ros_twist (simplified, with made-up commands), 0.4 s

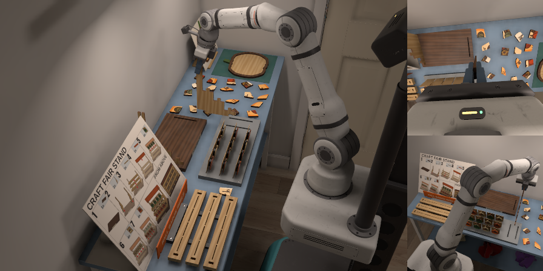R 637 -216 1028, 24 3 -97, 13 -99 0, 6. Camera 1 1181 2010, 31 -69 -65, -92 -40 -1

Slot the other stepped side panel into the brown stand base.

twist: {linear: {x: 0.200, y: 0.079, z: -0.021}, angular: {x: 0.00, y: 0.00, z: 0.00}}
gripper: {position: 0.000}
